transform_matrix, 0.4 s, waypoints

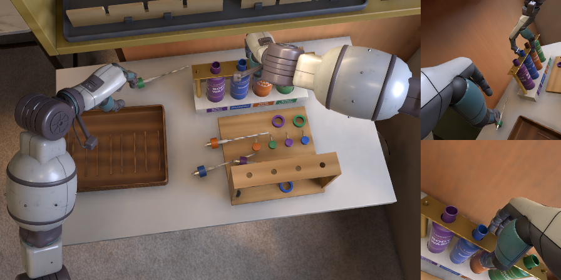R 824 -116 193, 6 0 -100, 100 0 6, 53, tips 21 21 153, 30 95 155, 6 95 155. L 742 233 270, 24 -21 -95, -71 63 -32, 20, tips 22 -30 153, 22 -86 154, 9 -54 93. Base. Camera 263 77 1195, 33 -4 -94, -13 -99 0
right matrix: 0.005 0.998 0.055 0.824 1.000 -0.005 -0.005 -0.116 -0.005 0.055 -0.998 0.193; gripper: 0.053; thumb: 0.021 0.021 0.153; index: 0.030 0.095 0.155; middle: 0.006 0.095 0.155
left matrix: -0.666 -0.708 0.236 0.742 -0.746 0.632 -0.210 0.233 -0.001 -0.316 -0.949 0.270; gripper: 0.020; thumb: 0.022 -0.030 0.153; index: 0.022 -0.086 0.154; middle: 0.009 -0.054 0.093
base: 0.000 0.000 0.000

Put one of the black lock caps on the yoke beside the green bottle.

right matrix: 0.005 0.998 0.055 0.824 1.000 -0.005 -0.005 -0.117 -0.005 0.055 -0.998 0.240
left thumb: 0.022 -0.030 0.154
